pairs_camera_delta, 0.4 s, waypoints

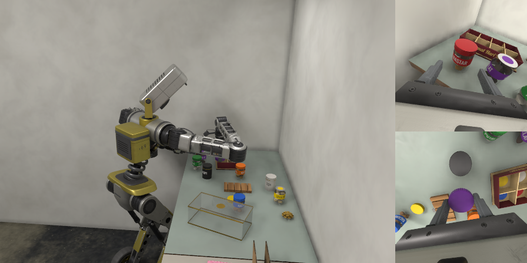R 127 145 1895, -1 94 35, 5 -35 94, 55. L -42 120 2207, 88 23 42, 33 33 -88, 84. Base. Camera 938, 2 -94 -35

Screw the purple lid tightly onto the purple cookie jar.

R: position x=-48 y=-34 z=+88 rotation rx=+1.1 ry=-42.1 rz=-15.9 grip=-10 | L: position x=+0 y=+0 z=+1 | base forward=+0 left=+0 turn_left=+0.0
